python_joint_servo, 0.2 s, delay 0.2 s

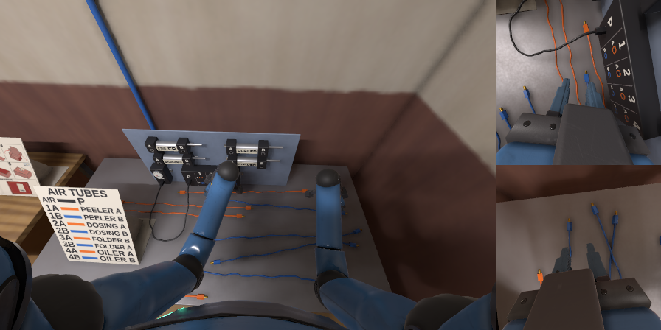R joints 5 9 100 -29 -102 72, 495 -356 904, 4 -48 -88, -100 -9 0, 31. L joints -17 14 97 -30 -105 76, 532 189 916, 18 45 -88, 93 -36 0, 31. Torso joints 718. Base. Camera 106 4 1638, 62 3 -78, 4 -100 0
right.servo_j([0.084, 0.162, 1.748, -0.504, -1.788, 1.252])
right.gripper.move(0.031)
left.servo_j([-0.299, 0.237, 1.685, -0.522, -1.841, 1.334])
left.gripper.move(0.031)
torso.move(0.718)
base.move(0.000, 0.000, 0.000)

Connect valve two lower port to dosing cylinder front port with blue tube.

right.servo_j([0.184, 0.320, 1.351, -0.489, -1.636, 1.476])
left.servo_j([-0.269, 0.367, 1.282, -0.491, -1.656, 1.569])
